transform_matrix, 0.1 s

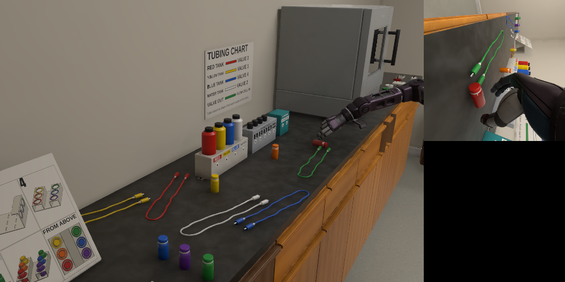R 537 -197 56, 70 -9 -71, 13 99 0, 46, tips 12 10 105, 20 69 105, 5 69 105, -8 34 56, -18 33 50. Base. Camera 3 1482 653, 52 -78 -35, -83 -56 1
matrix: -0.703 0.127 0.700 0.537 0.089 0.992 -0.090 -0.197 -0.706 -0.001 -0.708 0.056; gripper: 0.046; thumb: 0.012 0.010 0.105; index: 0.020 0.069 0.105; middle: 0.005 0.069 0.105; ring: -0.008 0.034 0.056; little: -0.018 0.033 0.050
base: 0.000 0.000 0.000

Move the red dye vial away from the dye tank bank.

matrix: -0.704 0.118 0.701 0.547 0.084 0.993 -0.083 -0.190 -0.706 0.000 -0.709 0.043; gripper: 0.037; thumb: 0.013 0.019 0.104; index: 0.020 0.065 0.104; middle: 0.005 0.065 0.104; ring: -0.008 0.034 0.054; little: -0.018 0.032 0.050
